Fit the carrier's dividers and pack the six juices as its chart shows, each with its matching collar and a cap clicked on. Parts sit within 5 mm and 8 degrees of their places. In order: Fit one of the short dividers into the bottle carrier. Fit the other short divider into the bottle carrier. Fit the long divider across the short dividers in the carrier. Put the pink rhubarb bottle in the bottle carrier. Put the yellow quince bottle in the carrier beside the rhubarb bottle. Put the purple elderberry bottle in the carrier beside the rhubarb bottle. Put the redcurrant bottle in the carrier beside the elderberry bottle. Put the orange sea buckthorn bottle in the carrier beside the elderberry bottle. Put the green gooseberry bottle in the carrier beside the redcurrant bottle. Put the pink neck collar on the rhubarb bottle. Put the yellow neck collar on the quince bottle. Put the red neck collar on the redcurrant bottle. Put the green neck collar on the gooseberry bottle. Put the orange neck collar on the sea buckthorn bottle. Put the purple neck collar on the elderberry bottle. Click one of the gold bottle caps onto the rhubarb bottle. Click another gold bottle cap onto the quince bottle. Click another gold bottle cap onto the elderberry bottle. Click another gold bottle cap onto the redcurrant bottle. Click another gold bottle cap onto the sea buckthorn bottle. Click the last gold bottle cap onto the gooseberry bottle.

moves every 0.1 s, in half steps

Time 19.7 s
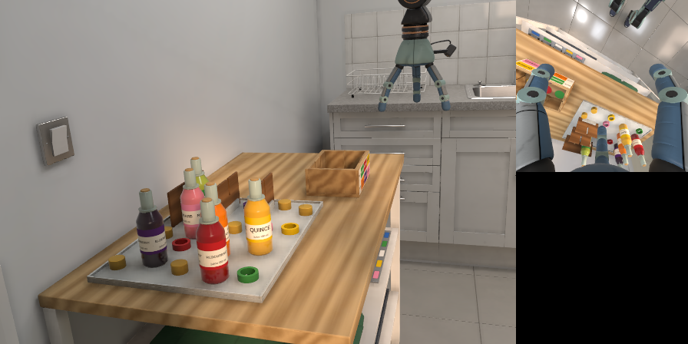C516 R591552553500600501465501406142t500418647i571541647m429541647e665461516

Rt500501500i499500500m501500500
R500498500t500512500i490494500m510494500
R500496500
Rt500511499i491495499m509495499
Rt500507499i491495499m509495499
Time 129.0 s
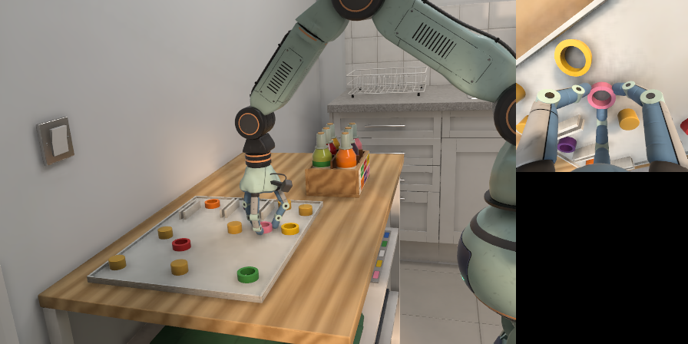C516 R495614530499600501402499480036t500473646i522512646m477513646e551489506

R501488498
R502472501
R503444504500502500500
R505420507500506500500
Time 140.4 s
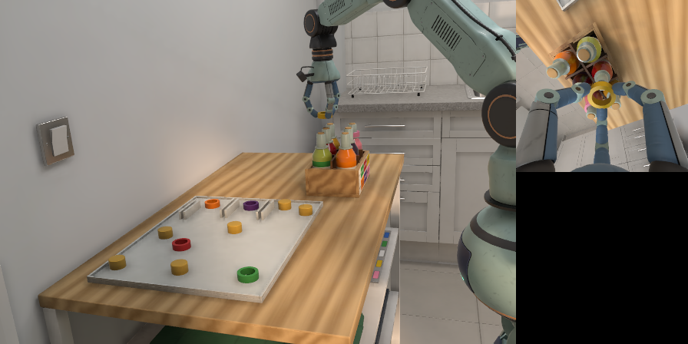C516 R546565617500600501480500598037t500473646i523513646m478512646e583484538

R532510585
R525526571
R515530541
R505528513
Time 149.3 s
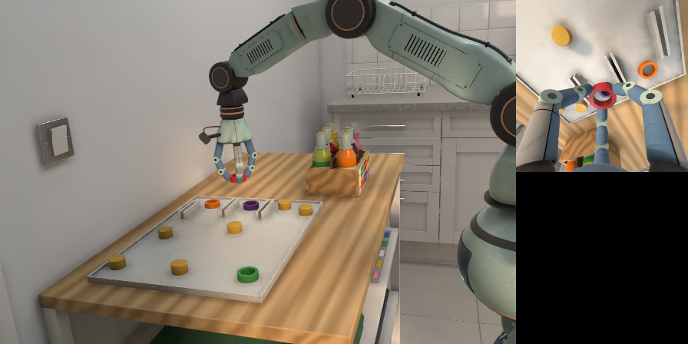C516 R482591562499600501481499598036t500475646i522513646m476514646e551497518

R566470575501502498500
R569470572
R572470571500502500500
R573470570
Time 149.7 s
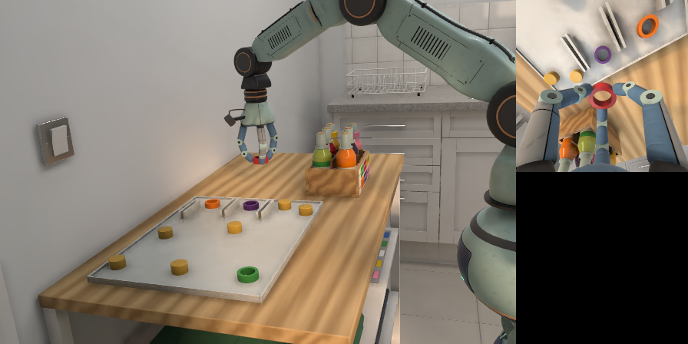C516 R498584578499600501483499599036t500475646i522513646m476514646e559491524

R575470569
R579470566501502498500
R580470564
R581468562
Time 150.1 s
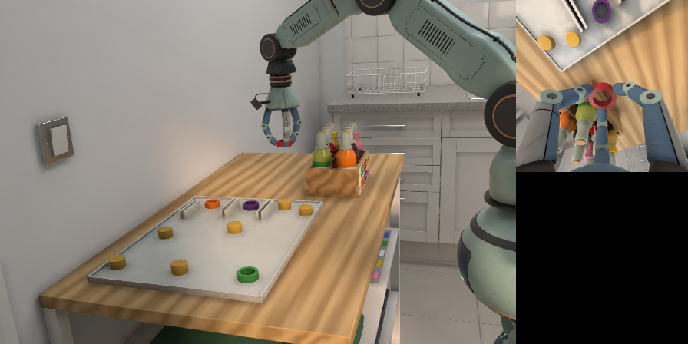C516 R515577593500600501484499599036t500475646i522513646m476514646e568487530

R580470560
R582470559500502500500
R582472559
R582474559
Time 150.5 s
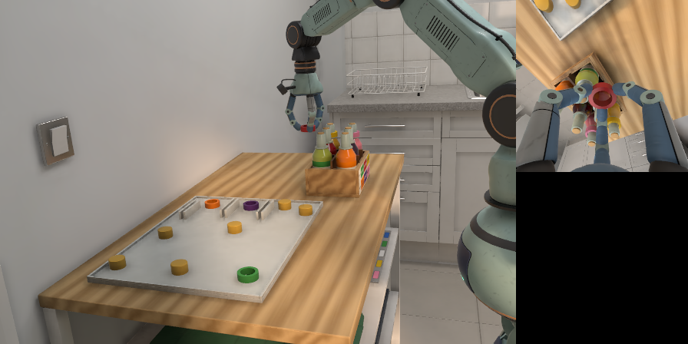C516 R533571606499600501485499599036t500475646i522513646m476514646e577484534

R577478556
R569486550
R542504532
R516518512501502498500
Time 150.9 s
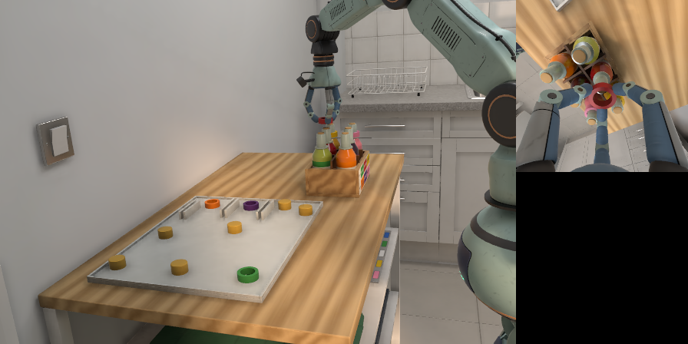C516 R545570615500600501485499599036t500475646i522513646m476514646e583484539

R504516502
R500506500
hold
hold
hold
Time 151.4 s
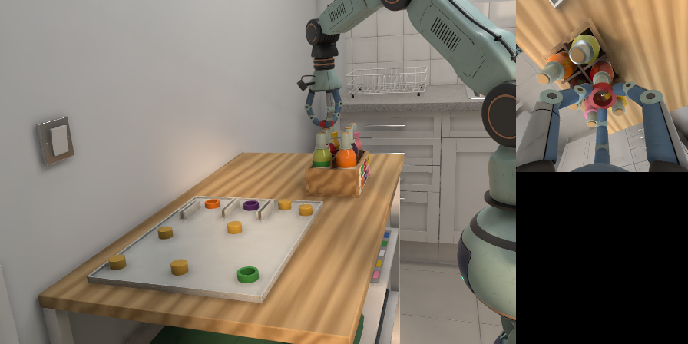C516 R545571615500600501485499599036t500475646i522513646m476514646e583485539

R498514499
R497530496
R499540497i487492494m513491494
R500542500
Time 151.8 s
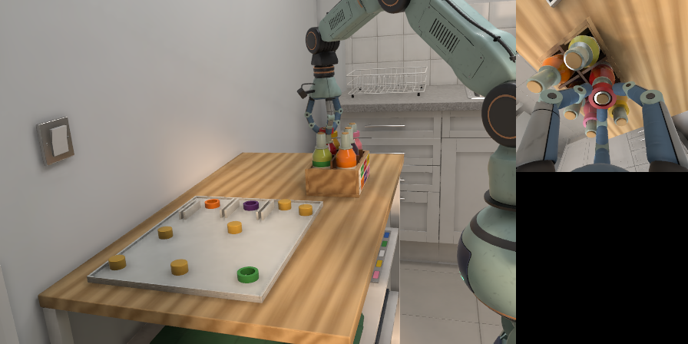C516 R545578614500600501485499599036t500475646i522513646m476514646e582486540

R500538500
R498530499
R498516499
hold
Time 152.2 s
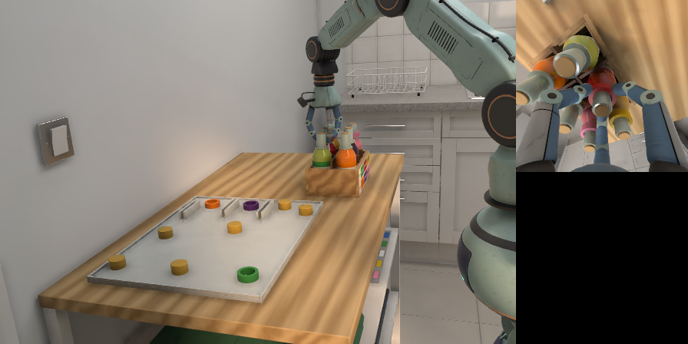C516 R545583614500600501485499599036t500475646i522513646m476514646e581488541

hold
Rt500505498i493496497m507496497
R500500500t500499500i499500500m501500500
Rt500498500i502501500m498501500
R500498500t500496500i503502500m497502500
R500480500t500493500i505503500m495503500
R499458497t500497500i502501500m498501500
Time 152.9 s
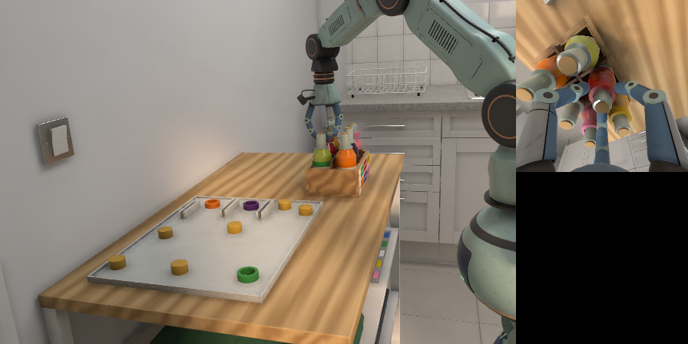C516 R545580614500600501485499599047t500469647i526516647m472516646e582488541

R496434485t500494500i505502500m497502500
R489426468
R475450438t500497500
R463486412
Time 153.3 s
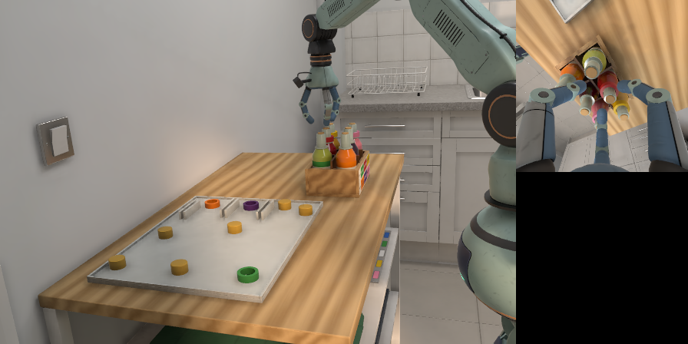C516 R541568604500600502485498599054t500465647i530517647m470518646e583480534

R458508401
R458518401
R459522402
R459524402
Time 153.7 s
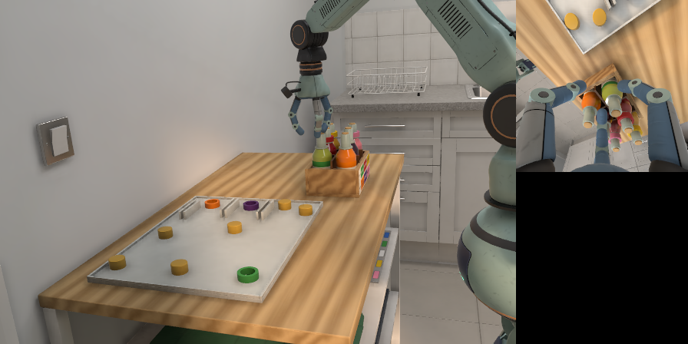C516 R532572583500600502485498599054t500465647i530517647m470518646e581472521

R459526402
R459526402
R459524402
R459524402
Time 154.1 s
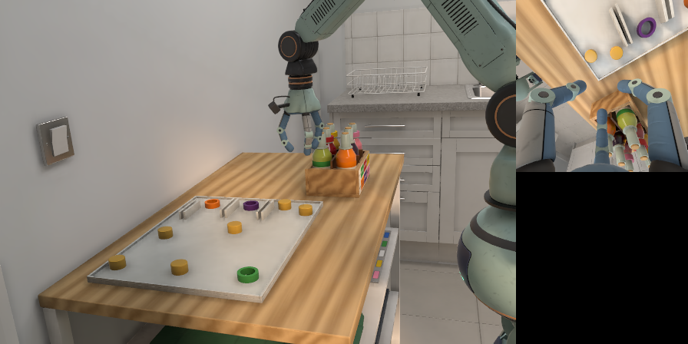C516 R523577561500600502485498599054t500465647i530517647m470518646e579469512

R459526402
R459526402
R461524403
R459524402
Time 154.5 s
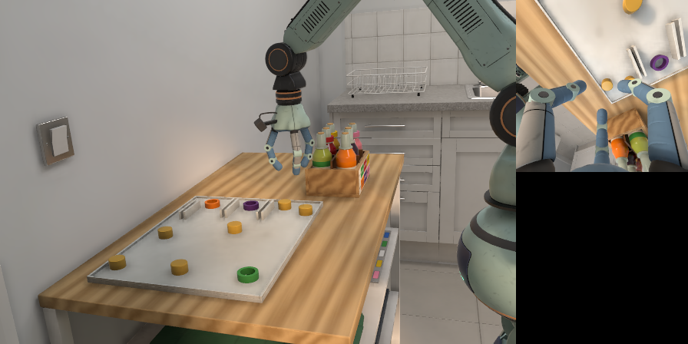C516 R514583539500600502485498599054t500465647i530517647m470518646e575468504

R459526404
R460526404
R459524402
R459524402
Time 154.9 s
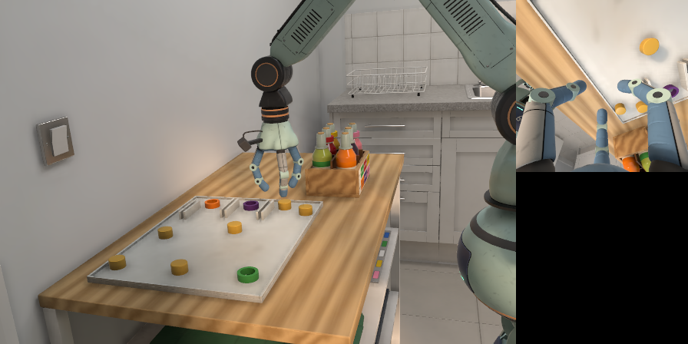C516 R505588517500600502485498599054t500465647i530517647m470518646e570469497

R459526402
R459526402
R459524402
R459524402
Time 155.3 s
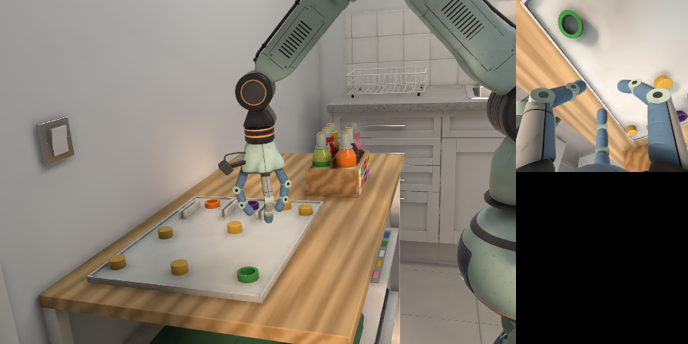C516 R497594496500600501485499599054t500465647i530517647m470518646e562473489

R461526403
R460530404500498500500
R463534412
R469536427
